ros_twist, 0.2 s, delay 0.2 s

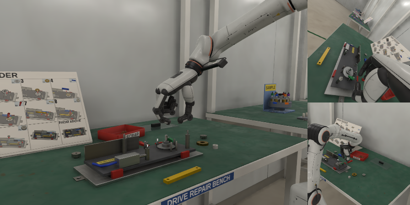R 463 390 90, 0 1 -100, 0 100 1, 11, tips 24 44 154, 25 90 157, 9 62 105, -14 57 94, -30 56 84. Camera -282 726 259, 94 -33 -12, -33 -94 0

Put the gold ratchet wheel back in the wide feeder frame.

twist: {linear: {x: 0.038, y: -0.126, z: 0.001}, angular: {x: -0.03, y: -0.01, z: -0.67}}
gripper: {position: 0.011}
thumb: {thumb_x: 0.000, thumb_y: 0.000, thumb_z: 0.000}
index: {index_x: 0.000, index_y: 0.000, index_z: 0.000}
middle: {middle_x: 0.000, middle_y: 0.000, middle_z: 0.000}
ring: {ring_x: 0.000, ring_y: 0.000, ring_z: 0.000}
little: {little_x: 0.000, little_y: 0.000, little_z: 0.000}
